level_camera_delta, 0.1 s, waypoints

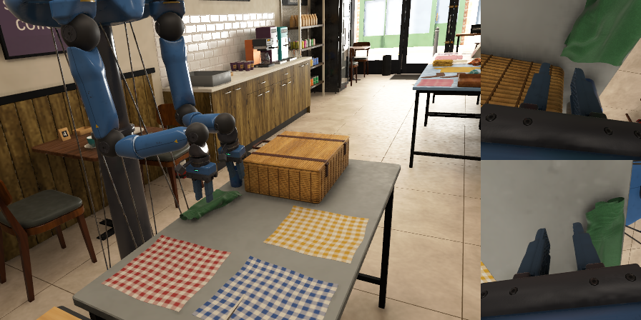R -164 540 1136, -1 100 0, -87 -1 50, 33. L -53 542 1324, 12 97 19, -87 1 50, 30. Base. Camera 1451, -3 34 94, 100 7 0

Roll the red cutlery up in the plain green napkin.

R478544527500500500500 L503542522501500499500 B500500500
